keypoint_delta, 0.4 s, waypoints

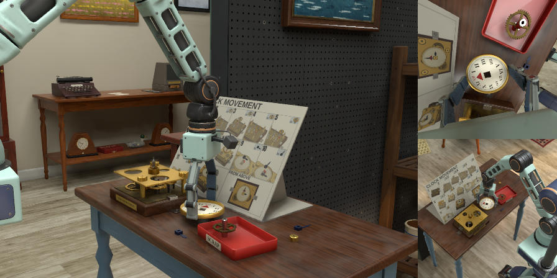R -14 362 1019, 0 100 1, -38 1 -93, 107. Base. Camera 395, 0 19 98, 100 -1 0

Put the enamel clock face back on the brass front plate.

R479431519507499493494500510 B500500500
